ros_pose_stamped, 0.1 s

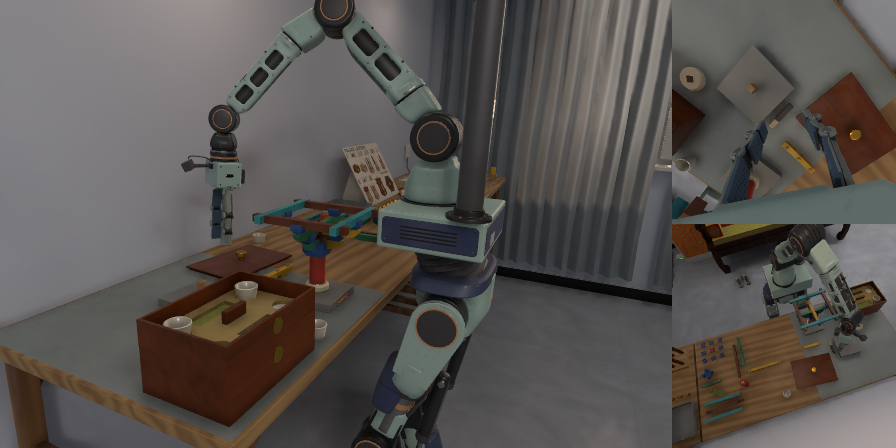R 507 181 947, 3 6 -100, 85 -52 0, 62. Base. Camera -245 1054 1273, 43 -87 -25, -89 -45 3
pose: {position: {x: 0.5070, y: 0.1806, z: 0.9472}, orientation: {x: -0.871, y: -0.489, z: -0.029, w: 0.016}}
gripper: {position: 0.0619}
base: {forward: 0.0000, left: 0.0000, turn_left: 0.000}

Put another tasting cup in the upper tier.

pose: {position: {x: 0.5311, y: 0.1332, z: 0.9391}, orientation: {x: -0.872, y: -0.490, z: -0.023, w: 0.009}}
gripper: {position: 0.0649}
base: {forward: 0.0000, left: 0.0002, turn_left: 0.000}
